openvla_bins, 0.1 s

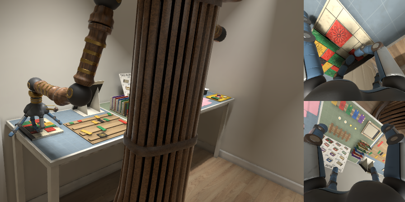R 50 -320 1811, -11 95 29, -82 8 -56, 195, tips 0 -110 179, 109 0 179, 0 109 179, -109 0 179. L -678 176 1378, -11 95 30, 74 28 -61, 7, tips 0 14 162, 143 0 160, 0 -13 162, -141 0 162. Base. Camera 1470, 11 -95 -29

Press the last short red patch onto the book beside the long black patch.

128 128 128 128 128 128 255 128 128 128 128 128 128 128 128 128 128 128 128 144 122 138 130 116 124 36 128 130 128 129 128 128 128 126 128 127 128 127 128 128 128
